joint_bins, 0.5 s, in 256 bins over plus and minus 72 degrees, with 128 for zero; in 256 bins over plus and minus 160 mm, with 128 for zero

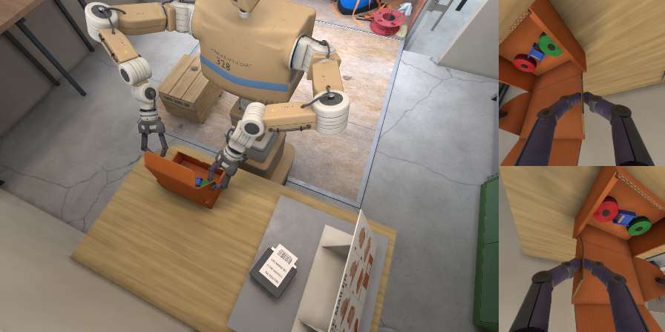R joints 116 26 -117 106 -45 -15 52, 526 -126 1029, 58 28 -77, -45 89 -1, 0, tips 0 -8 145, 0 5 146. L joints 109 28 -107 104 -52 -17 48, 527 119 1028, 57 -28 -77, 45 89 0, 0, tips 0 8 146, 0 -5 146. Torso joints 518. Base. Camera 741 411 1833, -37 -23 -90, -46 89 -4

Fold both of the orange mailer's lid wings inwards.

130 110 129 125 114 125 157 0 128 128 128 128 128 128 129 111 129 124 112 123 155 0 128 128 128 128 128 128 129 128 128 128
